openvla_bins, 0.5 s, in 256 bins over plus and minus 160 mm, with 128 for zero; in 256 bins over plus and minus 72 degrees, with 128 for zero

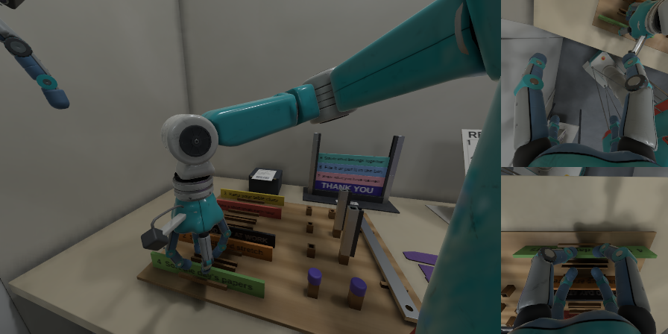R -88 162 317, 1 96 29, -48 -25 84, 34, tips 0 -24 123, 25 0 123, 0 24 123, -25 0 123. L -250 -56 130, 0 96 30, 70 -21 69, 126, tips 0 73 123, 73 0 123, 0 -73 123, -73 0 123. Base. Head -46 17. Camera 311, 0 -95 -30

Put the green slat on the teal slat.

127 143 132 128 128 128 35 128 133 128 124 128 128 128 124 128 132 128 128 128 128 128 128 128 128 255 128 128 128 128 128 128 128 128 128 128 128 128 128 128 128 128 128
